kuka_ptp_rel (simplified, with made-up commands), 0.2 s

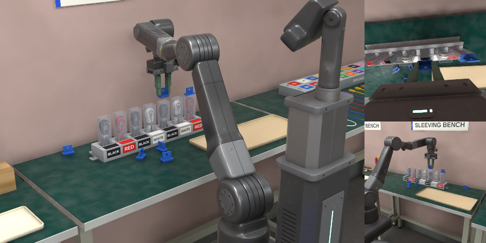R joints 11 43 39 0 98 -11, 656 -181 182, -1 0 -100, 1 -100 0, 31. Torso joints 227. Base. Camera -789 907 739, 73 -59 -35, -63 -77 -1

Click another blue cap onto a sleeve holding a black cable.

PTP_REL {A1 -0.04, A2 0.05, A3 -0.04, A4 0.00, A5 -0.02, A6 0.04}
GRIP(21.0)
